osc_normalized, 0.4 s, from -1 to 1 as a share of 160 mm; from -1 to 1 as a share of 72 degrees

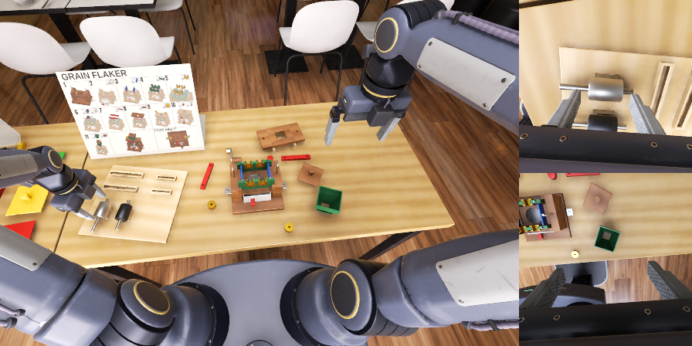R 365 -255 332, 0 0 -100, 0 -100 0, 110. L 402 454 66, 0 0 -100, 98 -21 0, 64. Base. Camera 41 -7 733, 53 -6 -84, -11 -99 0

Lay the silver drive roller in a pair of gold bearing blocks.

[0.000, 0.000, 0.000, 0.000, 0.000, 0.000, -1.00, 0.001, -0.006, -0.082, 0.007, 0.000, 0.006, -0.17, 0.000, 0.000, 0.000]
